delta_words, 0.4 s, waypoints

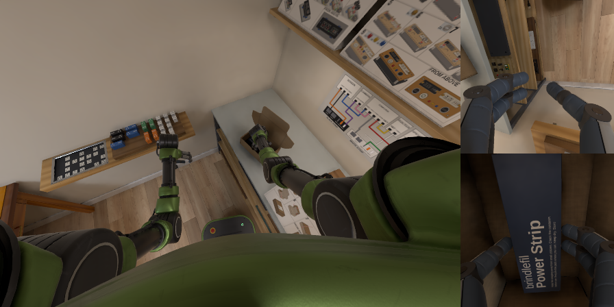R 209 953 570, 0 100 0, -75 0 -66, 63, tips 0 -40 145, 12 39 146, -12 39 147. L -255 807 378, 35 93 15, -91 37 -19, 23, tips 0 21 146, 12 -19 147, -12 -20 147. Base. Camera 995, 0 89 46, 100 0 0

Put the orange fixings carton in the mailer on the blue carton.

R right 2 up 77 near 7 cw 1 open 8t500495500i500505500m500505500 L right 1 tipaway 0 open 1t500500499i500500500m500500500 B500500500
